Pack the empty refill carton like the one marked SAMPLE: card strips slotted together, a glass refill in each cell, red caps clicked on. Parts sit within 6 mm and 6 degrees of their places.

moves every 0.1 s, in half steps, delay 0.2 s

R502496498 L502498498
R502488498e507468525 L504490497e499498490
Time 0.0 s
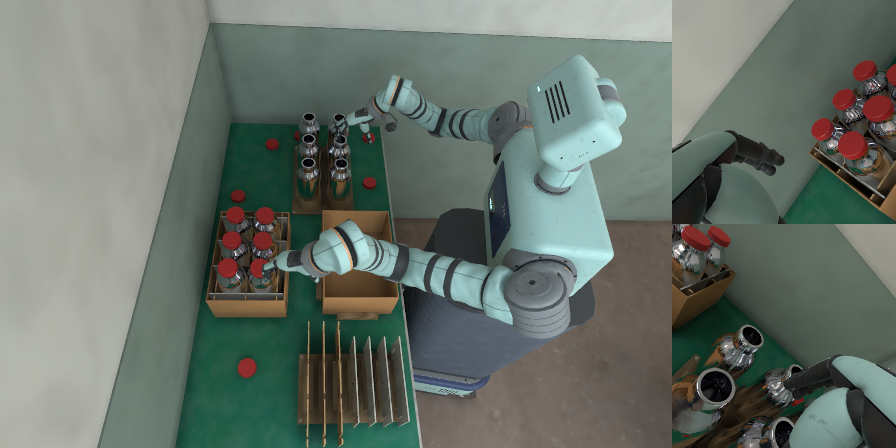C557 R524708466500600500401500515080t513490603i518589604m503590605e595712493 L488686343500600500599500485081t513510603i518411604m503410605e547700360

R504474497500500502500e524408559 L504472497500500502500e500484484
R504458497e531368568 L506456497e503468477
R506446497e525356553 L506448497e503460475
R504444497e517364538 L503448496e501456476
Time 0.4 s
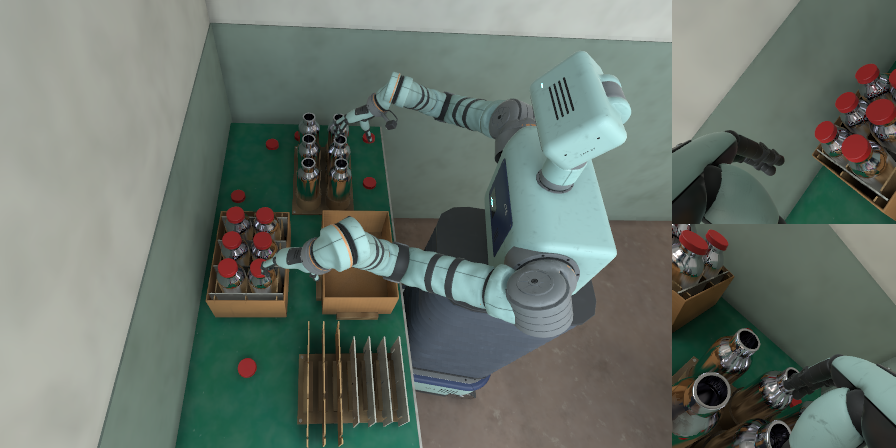C557 R524705466500600500401500515080t513490603i518589604m503590605e598702499 L488682343499600500599501485081t513510603i518411604m503410605e547698359

R500452498e513388522 L501456496e502464473
R500462498e512406515 L500464498e503472465
R500472498e511418509 L498474498e504480457
R500488498500500498500e505442505 Le504494467
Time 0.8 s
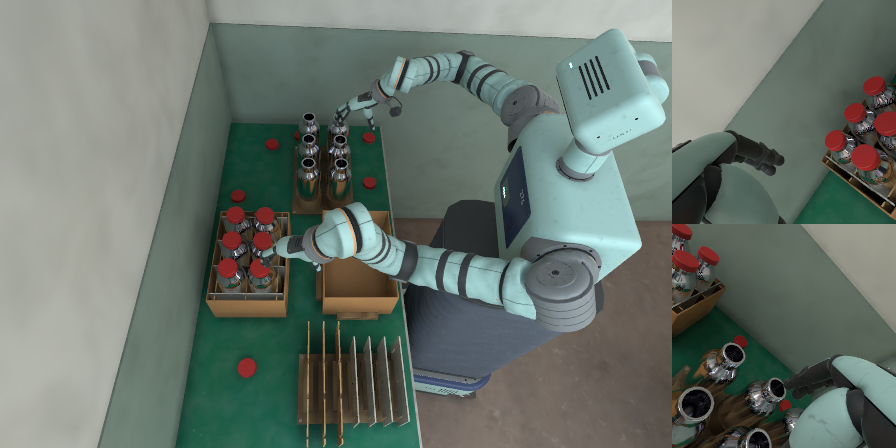C557 R524694466499600500401499515080t513490603i518589604m503590605e602673509 L488671343499600500599501485081t513510603i518411604m503410605e548688354

Re501472504
R502498500
hold
hold
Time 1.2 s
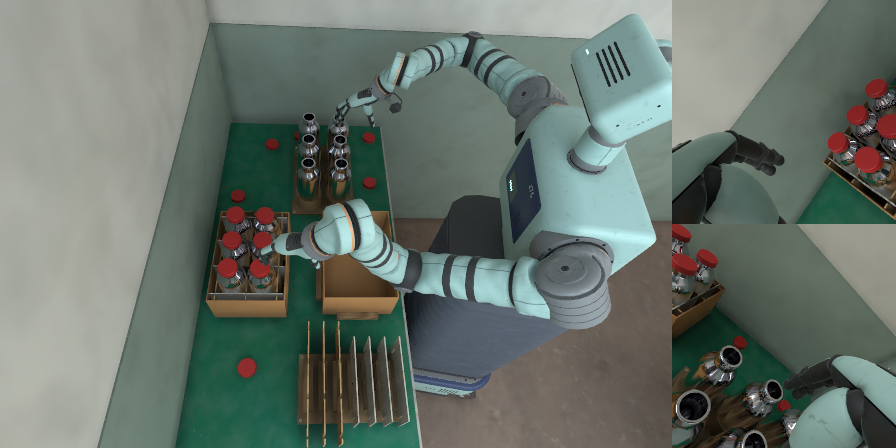C557 R524692466500600500401500515080t513490603i518589604m503590605e604659510 L488670343500600500599500485081t513510603i518411604m503410605e549686348

hold
B495495505
L503496496500500498500 B486484515
B477473525
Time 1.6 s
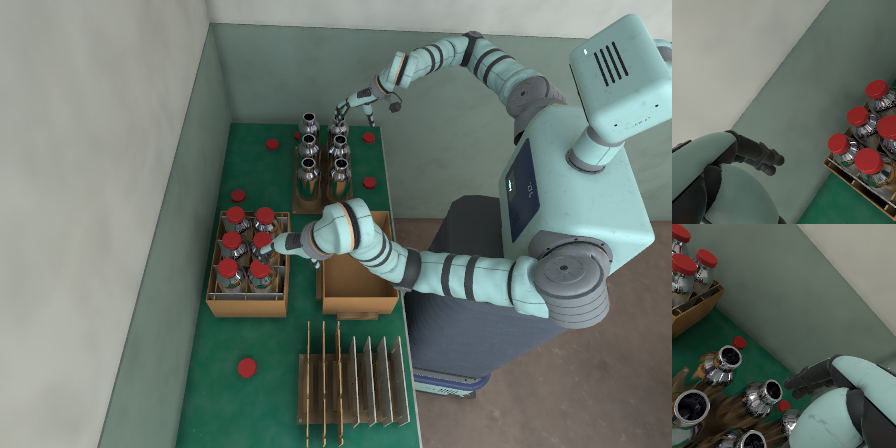C557 R524692466500600500401500515080t513490603i518589604m503590605e604659510 L488670343500600500599500485081t513510603i518411604m503410605e549686349

R513494511498500502500 B470465532
L513488513 B466460536
B465459537
B468463534
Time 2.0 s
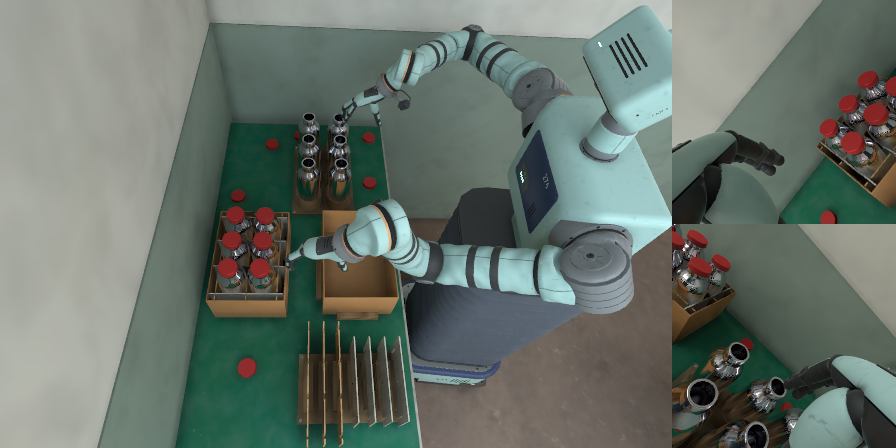C557 R530692468500600500400500507080t513490603i518589604m503590605e606659518 L504670342500600500600500493081t513510603i518411604m503410605e562685354

B474470528
L492504490502500500500 B482479519
B492491509
hold
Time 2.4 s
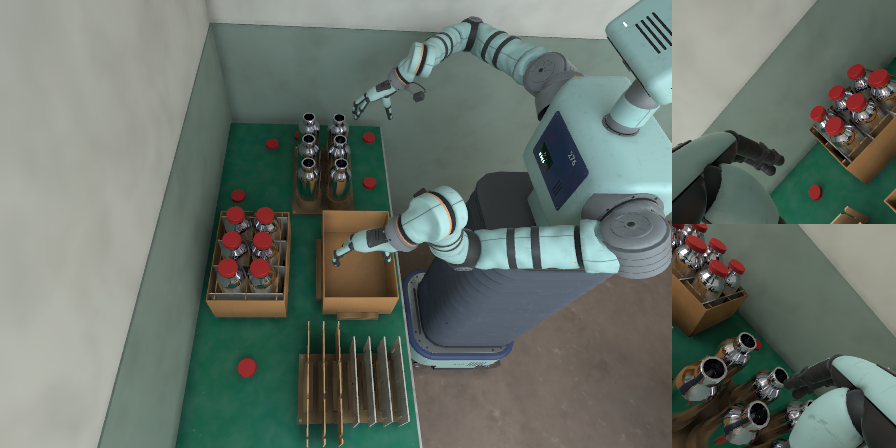C557 R537692473500600499400500497080t513490603i518589604m503590605e607659529 L524669345500600499600500503081t513510603i518411604m503410605e580686360

hold
hold
L508492504
hold
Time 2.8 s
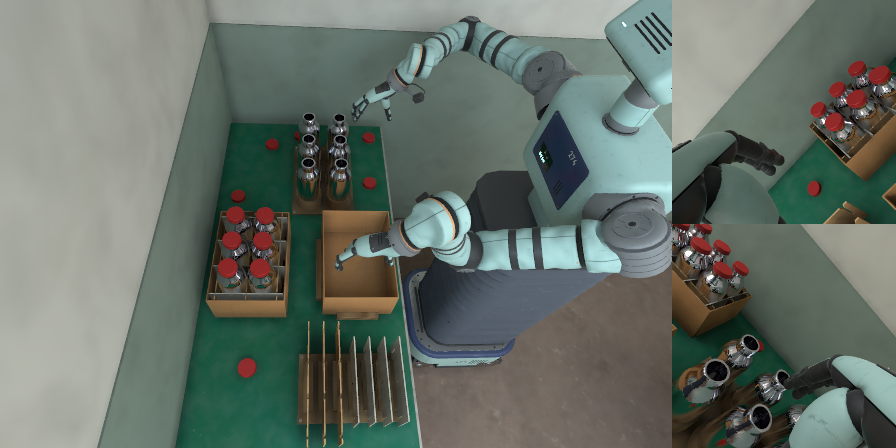C557 R536692471500600500400500496080t513490603i518589604m503590605e606659530 L524670344500600500600500504081t513510603i518411604m503410605e583686361

R506496502
hold
hold
hold
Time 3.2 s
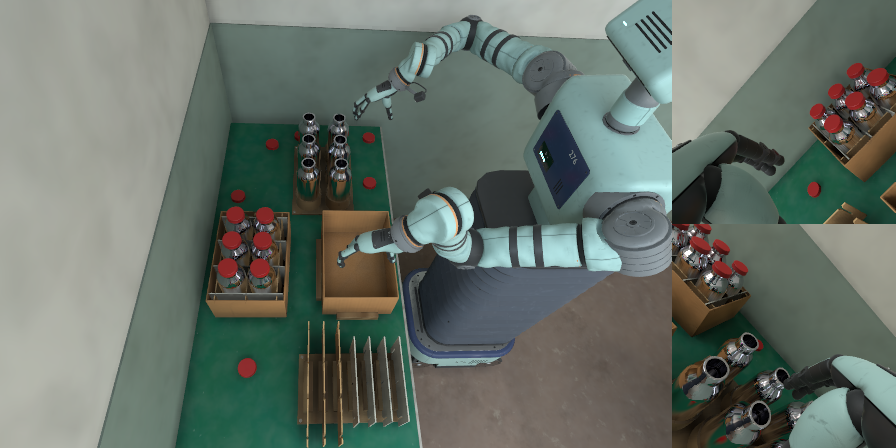C557 R537692473500600499400500496080t513490603i518589604m503590605e607659531 L525669345500600500600500504081t513510603i518411604m503410605e583685362

hold
hold
Li501500500
Li502500500m501500500
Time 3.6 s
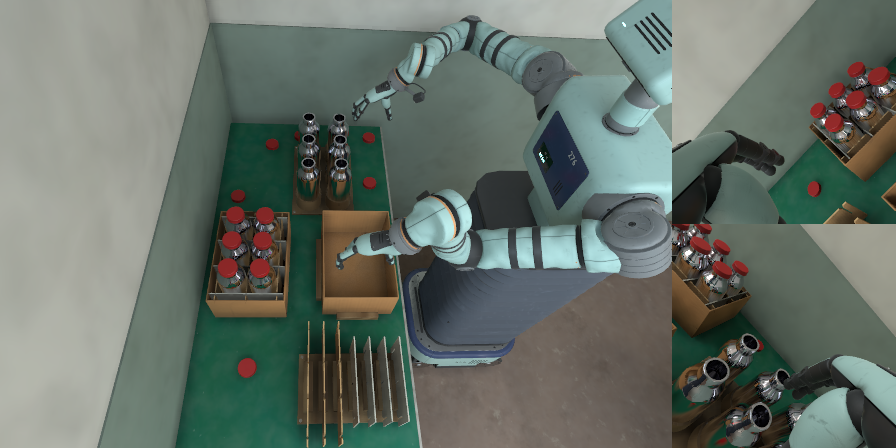C557 R537692472500600500400500496080t513490603i518589604m503590605e607659531 L524670344500600500600500504081t513510603i518411604m503410605e583686362

Lm502500500
hold
hold
hold
hold
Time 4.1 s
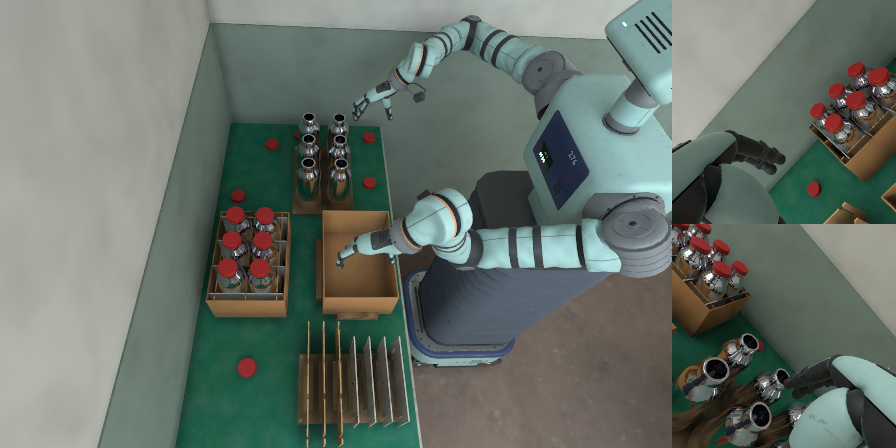C557 R537692472500600500400500496080t513490603i518589604m503590605e607659531 L524670345500600500600500504081t513510603i520411604m505410605e583685362

hold
hold
Ri501500500
Ri502500500m501500500
Rm502500500
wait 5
Re497534490
Re495572478
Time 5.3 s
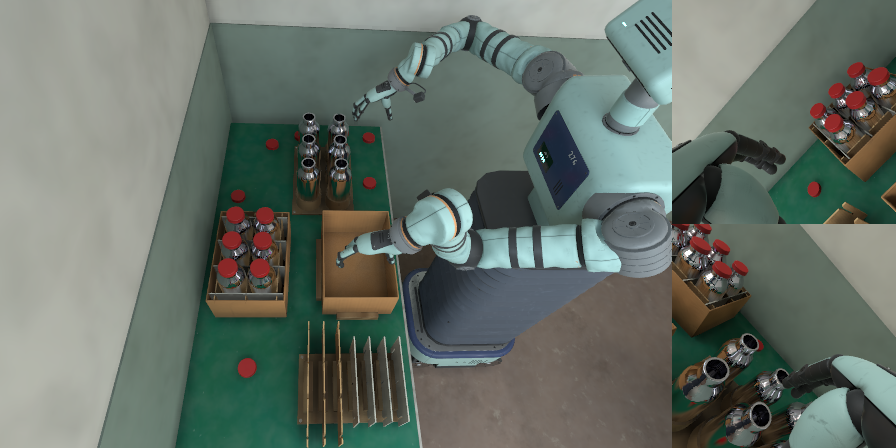C557 R537692472500600500400500496080t513490603i520589604m505590605e607659531 L525670345500600500600500504081t513510603i520411604m505410605e583685362

Re496588468
Re494590458
Re491588449
Re489586439
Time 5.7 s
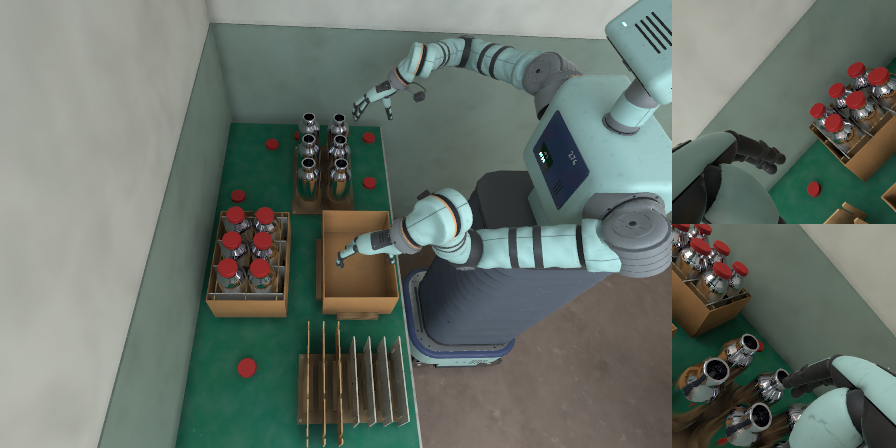C557 R537692472500600499400500496080t513490603i520589604m505590605e607672527 L525670345500600500600500504081t513510603i520411604m505410605e583685362

Re489572439
hold
hold
hold
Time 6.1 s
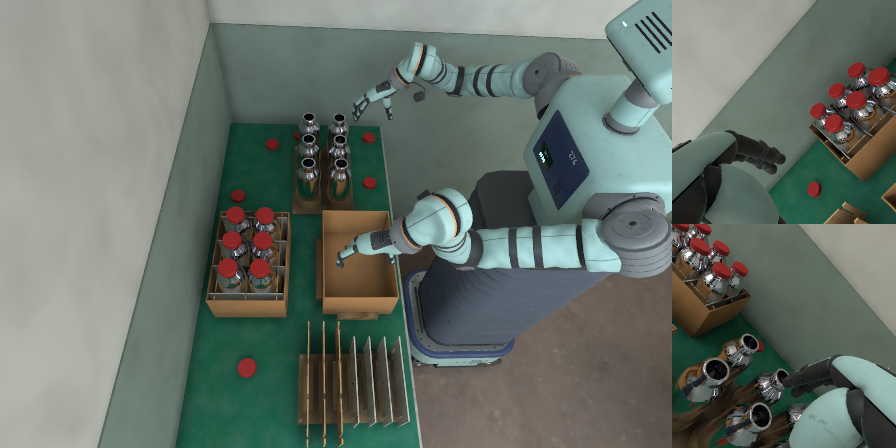C557 R537692472500600499400500496080t513490603i520589604m505590605e606690515 L524670345500600500600500504081t513510603i520411604m505410605e583685362

hold
L500498500
L492496504500504502500
L475496511500510504500
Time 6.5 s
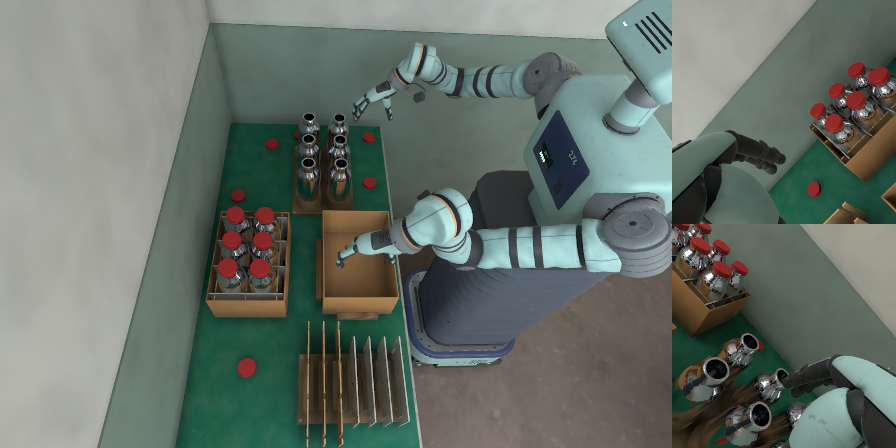C557 R537692472500600500400500496080t513490603i520589604m505590605e605690514 L524670345500600500600500504081t513510603i520411604m505410605e583685362

L459502518500514506500
L447514521502518506500
L439530519502522504500e495504414
L435554508502520500500e500502396
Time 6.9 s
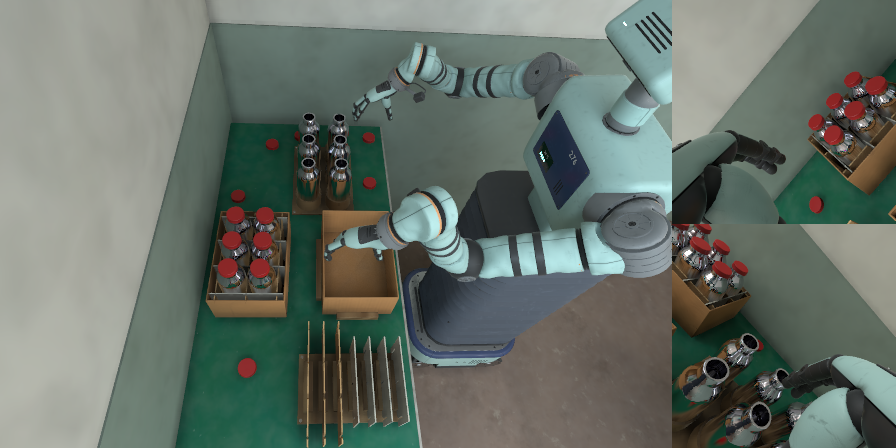C557 R537692472500600500400500496080t513490603i520589604m505590605e605690514 L517670348498600499600502496081t513510603i520411604m505410605e582686355

L439580489504514496500e508498388
L444602459506508496500e518494387
L454618425506498496500e526490387
L468620392506488498500e532486394
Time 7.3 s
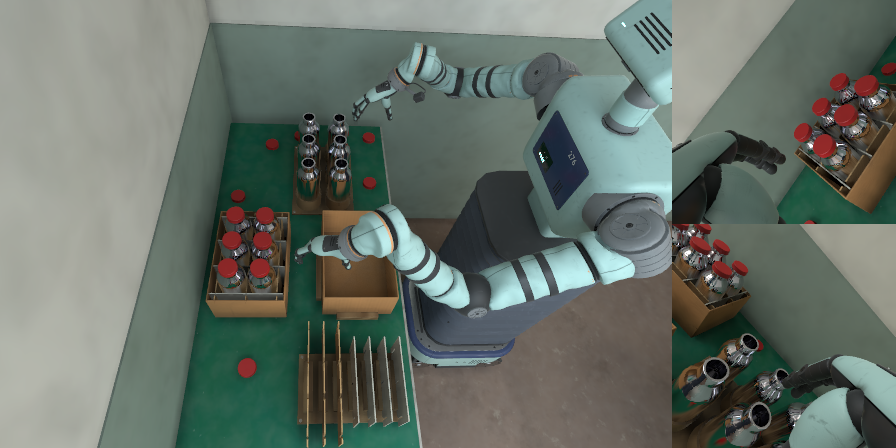C557 R537692472500600500400500496080t513490603i520589604m505590605e605690514 L502685348500600500599500483081t513511603i520411604m505410605e582685335

L483612369504484500500e535482406
L496596358500480502500e534480420
L506574364496480504500e532482436
L510550388496482506500e525486453
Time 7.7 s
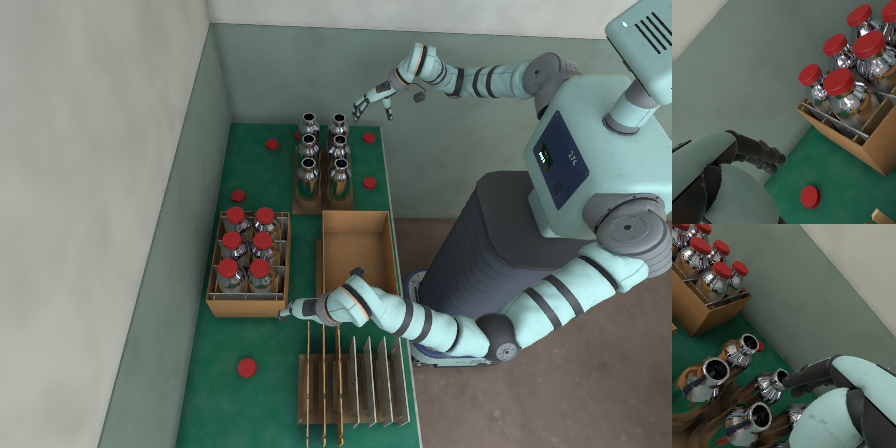C557 R537692472500600500400500496080t513490603i520589604m505590605e605690514 L496711324503600502600497492081t513511603i520411604m505410605e588682312

L510526424498488504500e516490471
L506508466e509494490
L502498492498498502500
L502496500
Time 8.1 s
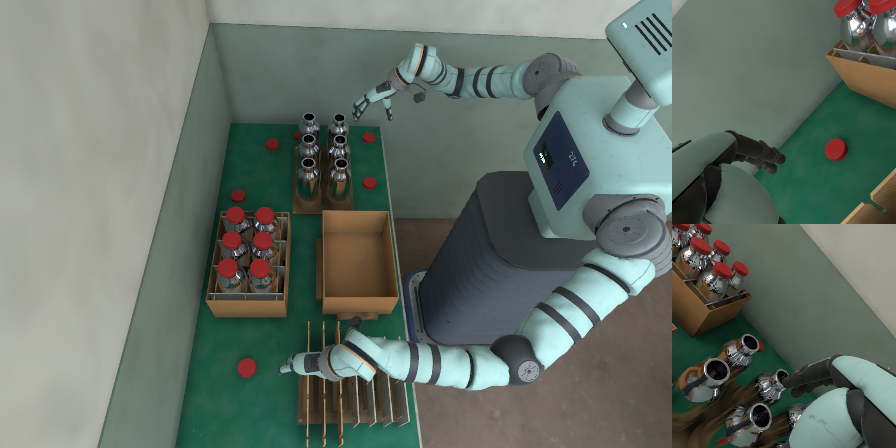C557 R537692472500600500400500496080t513490603i520589604m505590605e605690514 L497721303501600501600499503081t513511603i520411604m505410605e593679301

hold
hold
hold
L504494500
L504492502
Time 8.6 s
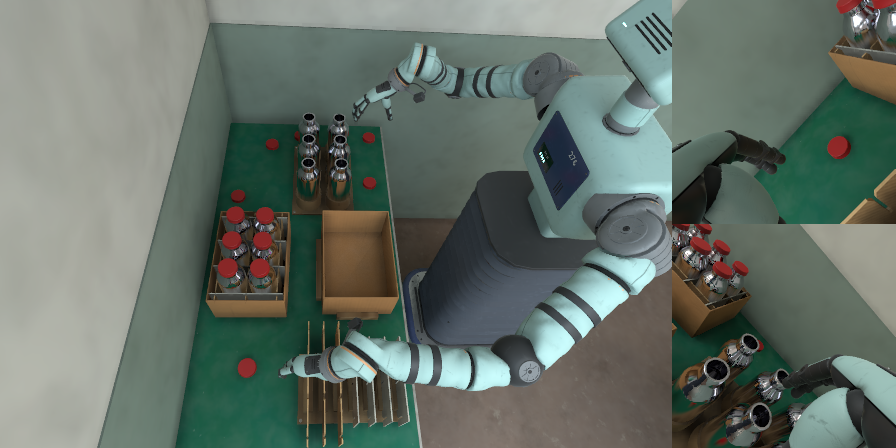C557 R537692472500600500400500496080t513490603i520589604m505590605e605690514 L497721303500600500600500504081t513511603i520411604m505410605e594679301

L504494502
hold
hold
L502500500i500502501
L502514500t500494501i500509501m500506500
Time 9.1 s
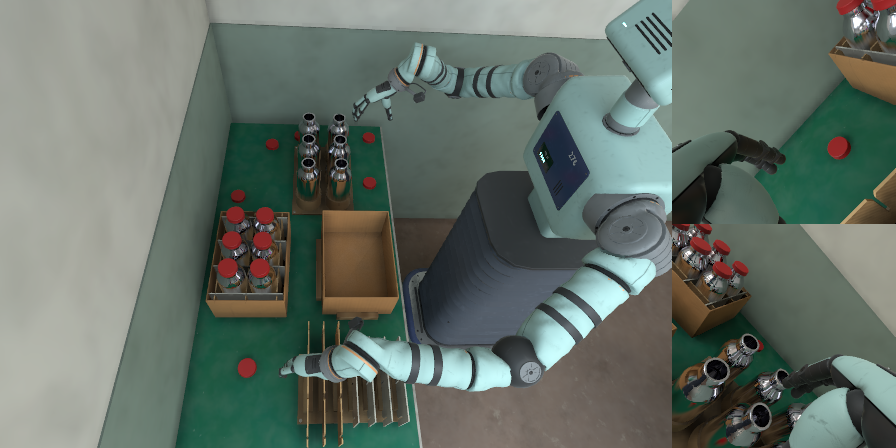C557 R537692472500600500400500496080t513490603i520589604m505590605e605690514 L497721303500600500600500504081t513511603i520411604m505410605e594679300

L504532500t500489501i500514501m500512500
L504546500t500488501i500512500m500512500
L502554500t500487500i500510500m500512500
L502546500t500488500i500511500m500512500
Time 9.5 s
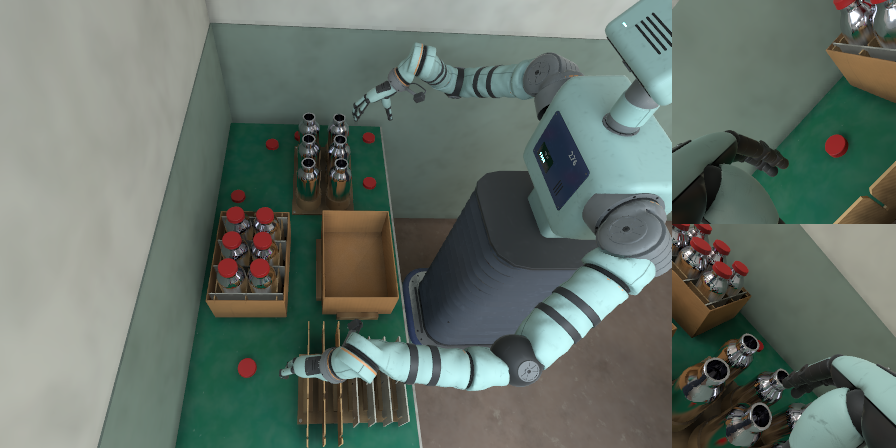C557 R537692472500600500400500496080t513490603i520589604m505590605e605690514 L497725303500600500600500504074t513505604i520420606m505416605e594680301

L502530500t500488500i500512500m500512500
L504512500t500488500i500511500m500512500
Lt500489500i500512500m500512500
Lt500490500i500506500m500512500
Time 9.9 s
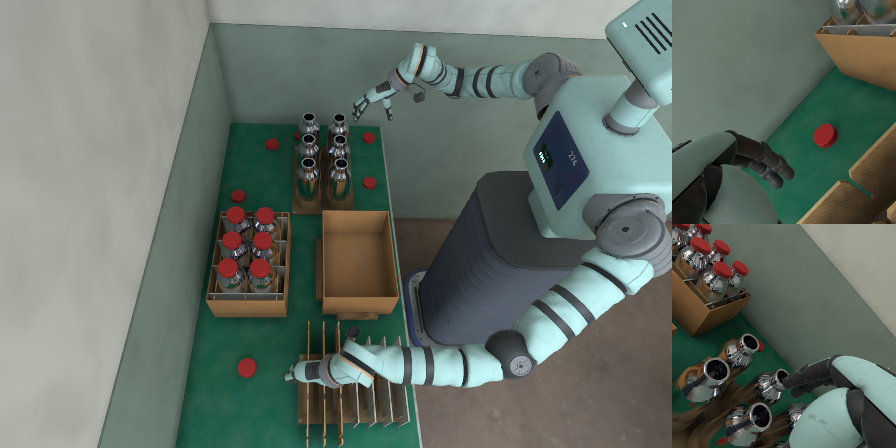C557 R537692472500600500400500496080t513490603i520589604m505590605e605690514 L497735303500600500600500504045t513490605i520434606m505431605e594683305

Lt500491500i500506500m500505500
Lt500496500m500504500
Lt500500499i500502500
Lt501492497i500506498m500506498
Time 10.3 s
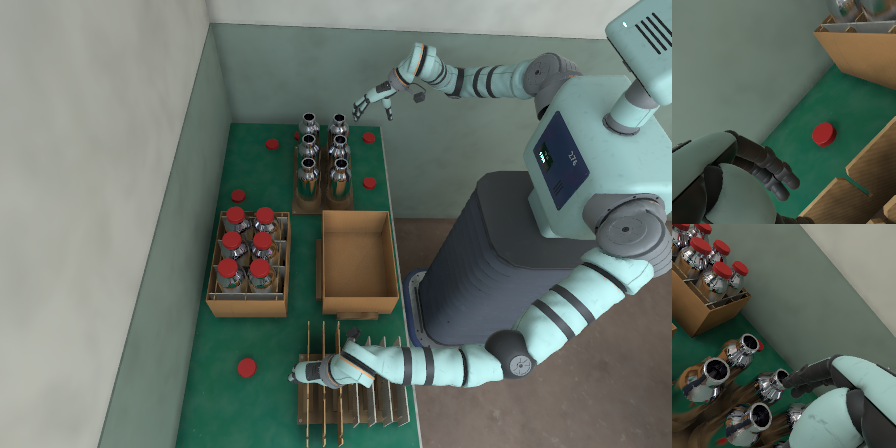C557 R537692472500600500400500496080t513490603i520589604m505590605e605690514 L498736303500600500600500504022t513478605i520444606m505444605e594683305

Lt500499500i500501500m500501500
Lt500493499i500504499m500503499
Lt501488497i499506498m500505498
Lt500502501i500498500m500499500
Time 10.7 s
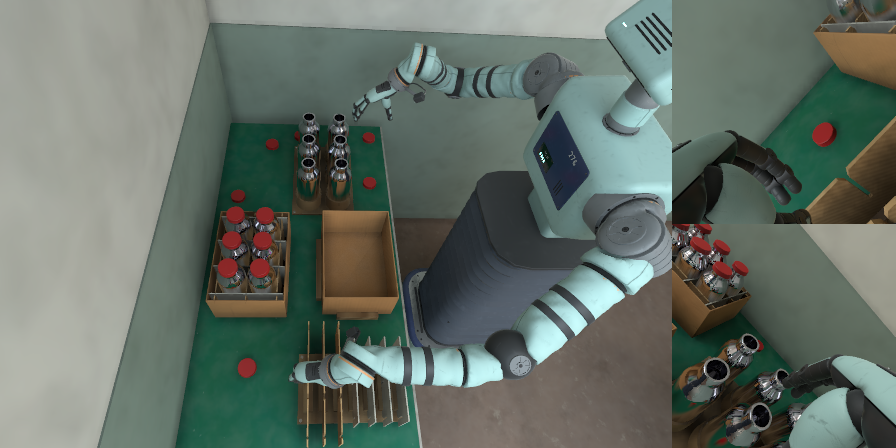C557 R537692472500600500400500496080t513490603i520589604m505590605e605690514 L497736303500600500600500504012t513473603i520449605m505448604e594683305

Lm500497501
L502500502502500500500t499508502
L502512504
L504522504
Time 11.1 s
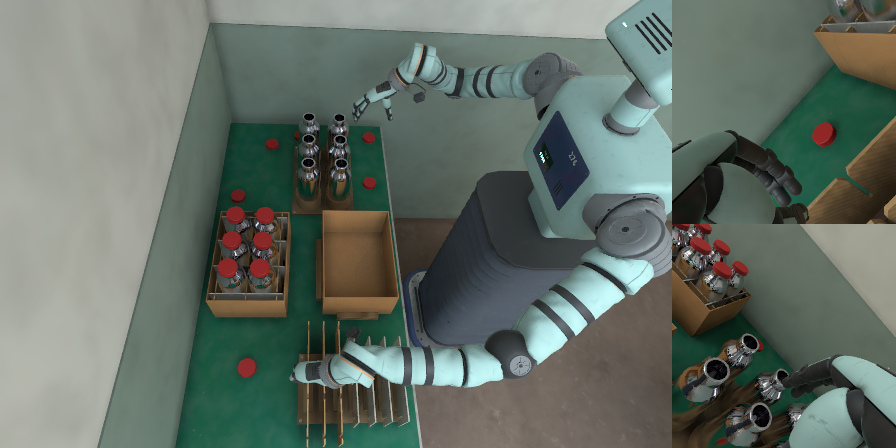C557 R537692472500600500400500496080t513490603i520589604m505590605e605690514 L498736303500600500600500504010t513471604i520449605m505448604e594683305

L504524502500502502500
L502518500
hold
hold
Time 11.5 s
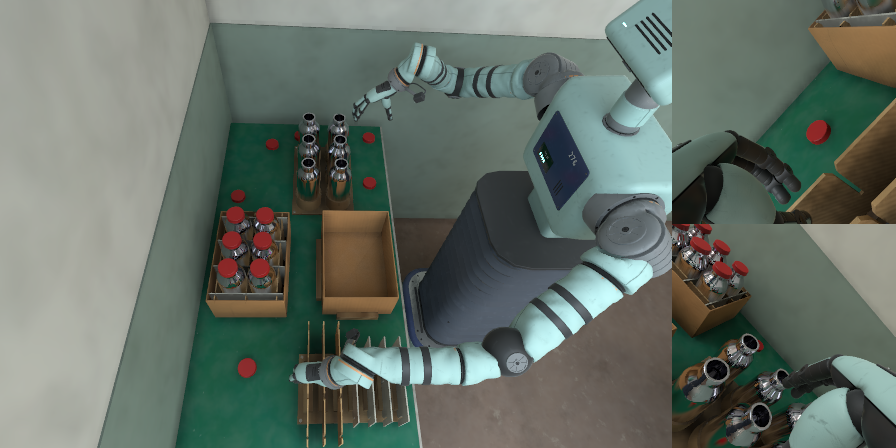C557 R537692472500600500400500496080t513490603i520589604m505590605e605690514 L498740303500600501600500503015t513475604i520447605m505447605e593685306

L504496502t500499500m500501500
Lt500496500i500504500m500505500
hold
L502496500t500496500i500504500m500505500
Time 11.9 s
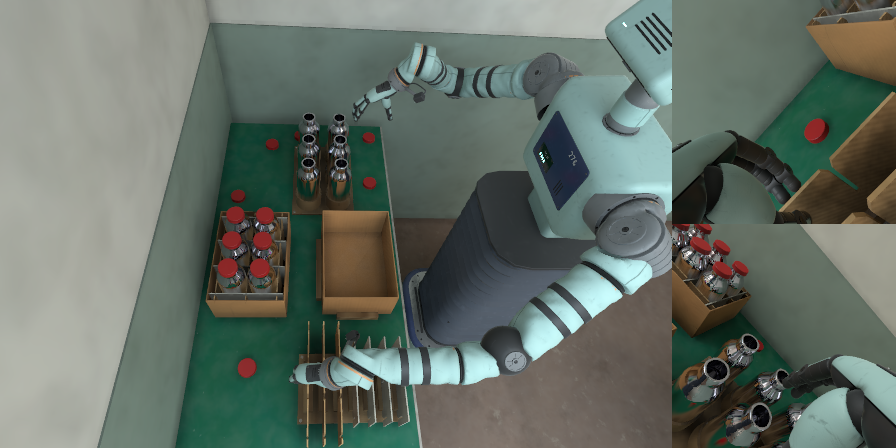C557 R537692472500600500400500496080t513490603i520589604m505590605e605690514 L498742303499600501600501503015t513475604i520447605m505447605e593685307

Lt500496500i500504500m500505500
Lt500496500i500504500m500505500
Lt500496500i500505500m500505500
Lt500496500i500505500m500504500
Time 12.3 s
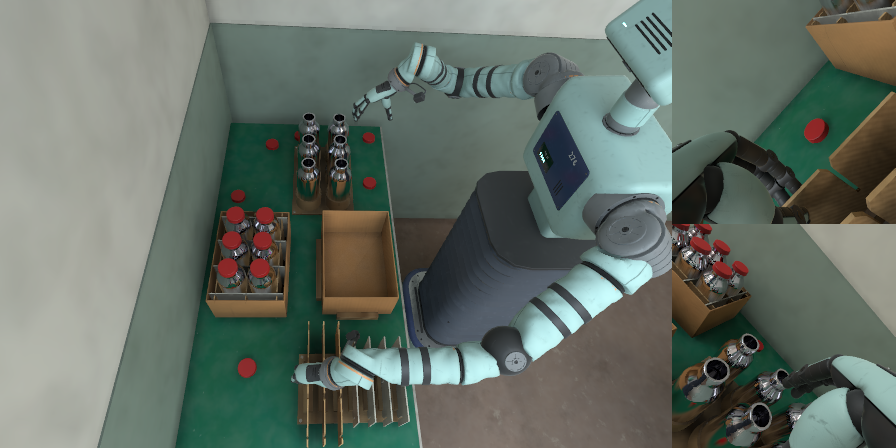C557 R537692472500600500400500496080t513490603i520589604m505590605e605690514 L498742303499600501600501503006t513470604i520451605m505453605e593685307

Lt500499500m500501500
Lt500495498i500501499m500502498
Lt500493498i499501499m499503498
Lt501491497i499502499m499505498
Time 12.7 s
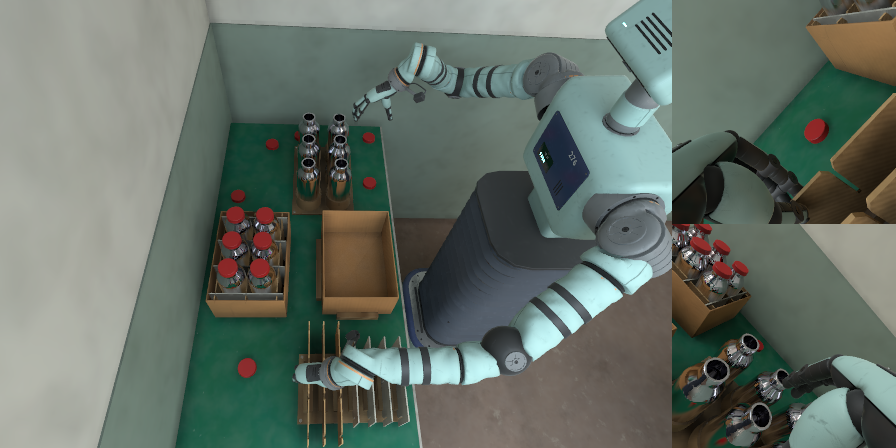C557 R537692472500600500400500496080t513490603i520589604m505590605e605690514 L498741303499600501600501503000t513469605i520456606m506456606e593685307

Lt501493498
hold
hold
Lm500503499
hold
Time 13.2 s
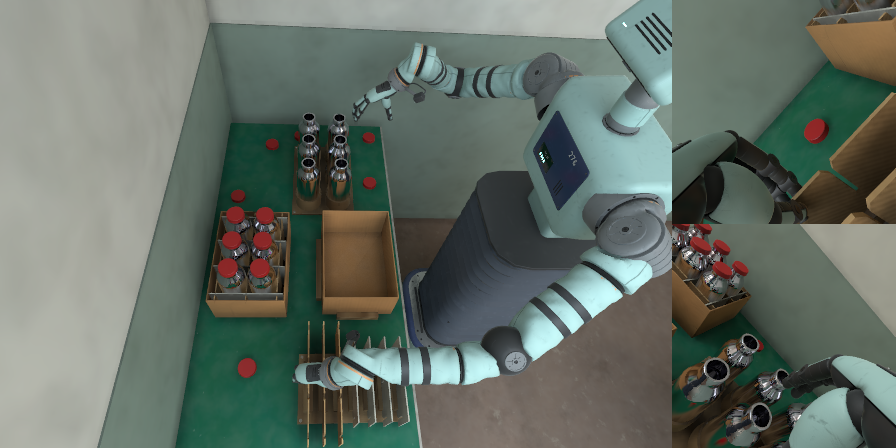C557 R537692472500600500400500496080t513490603i520589604m505590605e605690514 L498742303499600501600501503000t513468605i520455605m505456606e593685307

hold
hold
hold
Lm500504498
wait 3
L502476500
L502454500
L504438500
L504426500
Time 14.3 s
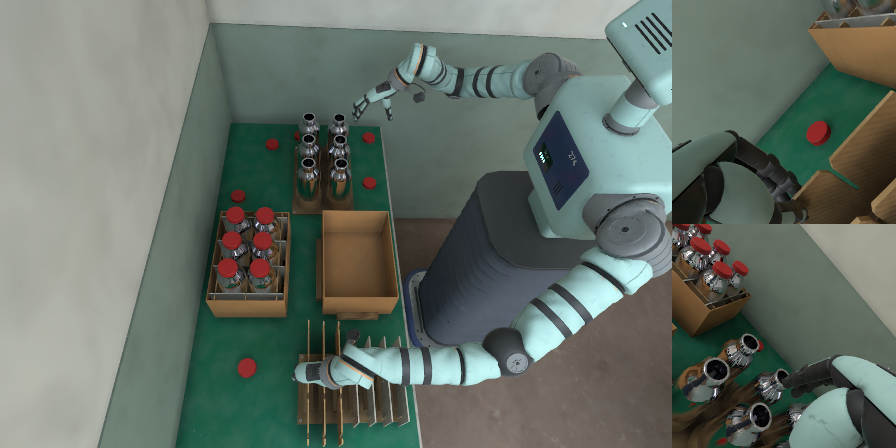C557 R537692472500600500400500496080t513490603i520589604m505590605e605690514 L497738303499600500600501503000t513468605i520455605m506456606e594685306

L502412500
L502400502
L505400514
L508410531
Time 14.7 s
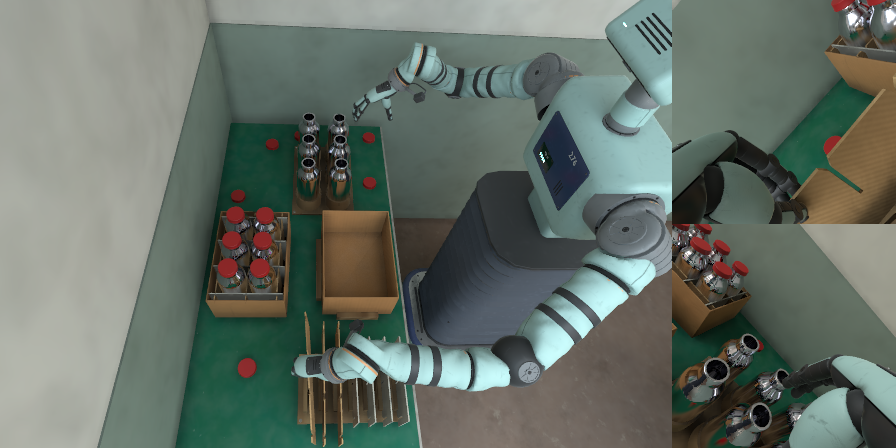C557 R537692472500600500400500496080t513490603i520589604m505590605e605690514 L497721303499600500600501503000t513467605i520455605m506456606e595681301

L515442559500504498500
L521476587500508498500
L525494600500508500500
L524498602502506500500
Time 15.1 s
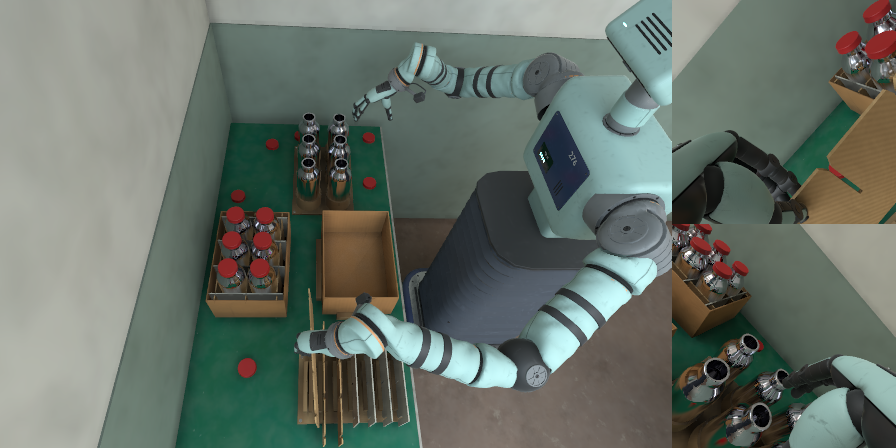C557 R537692472500600500400500496080t513490603i520589604m505590605e605690514 L500706313499600500600501501000t513467605i520455605m506456606e594676298

L524500602502508498500
L525500600500508498500
L524500602500508500500
L523498599500508500500
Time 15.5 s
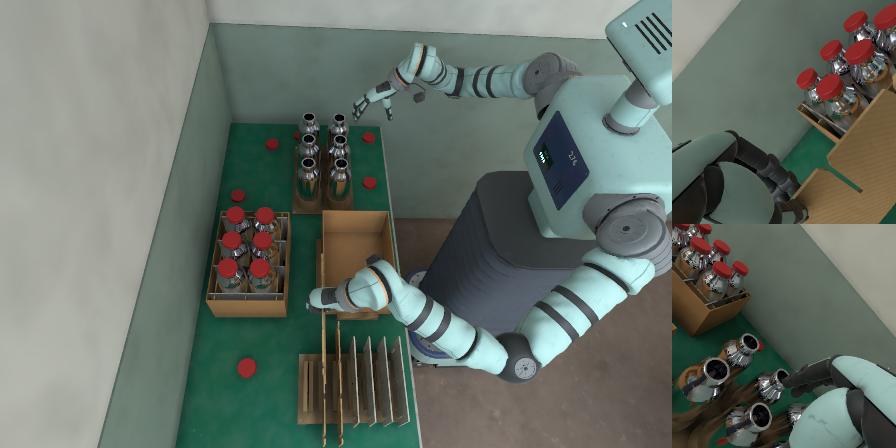C557 R537692472500600500400500496080t513490603i520589604m505590605e605690514 L505706336500600500600500495000t513467605i520455605m506456606e593680302

L525498600502506500500
L525500600502506500500
L525498598500508500500
L525498598500508498500
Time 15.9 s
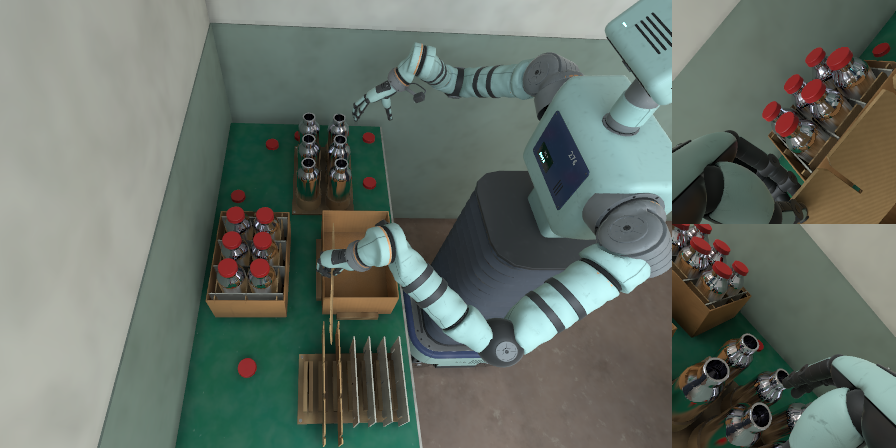C557 R537692472500600500400500496080t513490603i520589604m505590605e605690514 L510707358499600500600501490000t513467605i520455605m506456606e590683310

L523498597502508498500
L521498591502508500500
L518498569
L513496547500502500500
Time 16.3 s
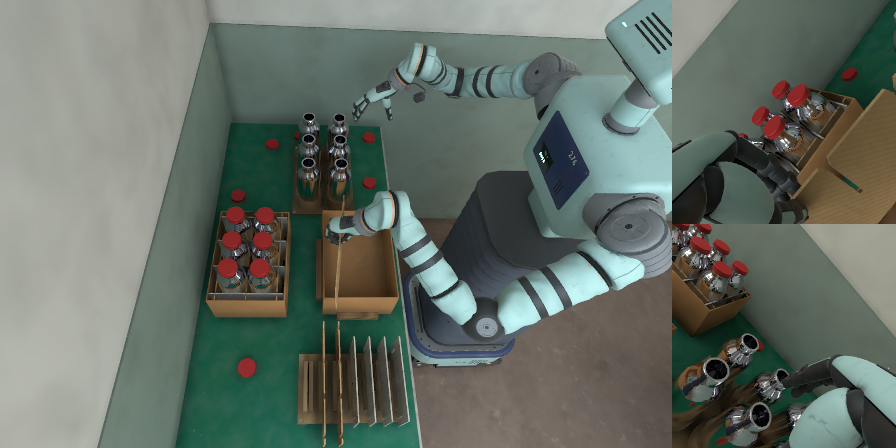C557 R537692472500600500400500496080t513490603i520589604m505590605e605690514 L514707380500600501599500484000t513467605i520455605m506456606e585685322

L509498523500502500500
hold
hold
hold
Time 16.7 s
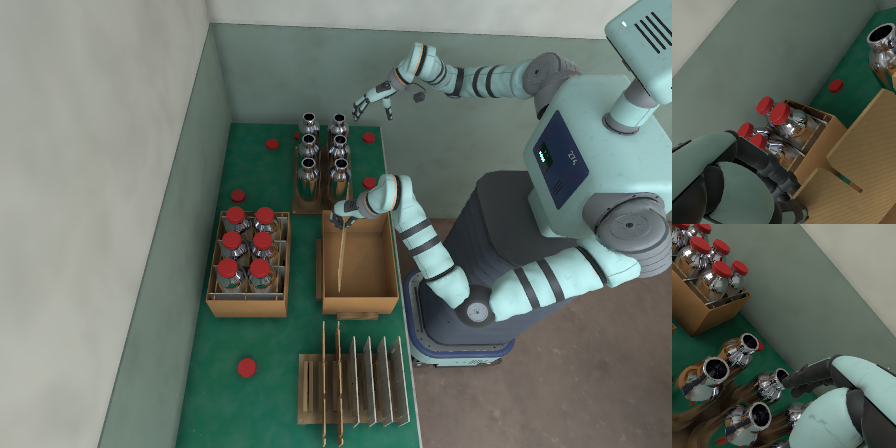C557 R537692473500600500400500496080t513490603i520589604m505590605e605690514 L516707390500600500598500483000t513467605i520455605m506456606e583686329

hold
hold
hold
L502498496
hold
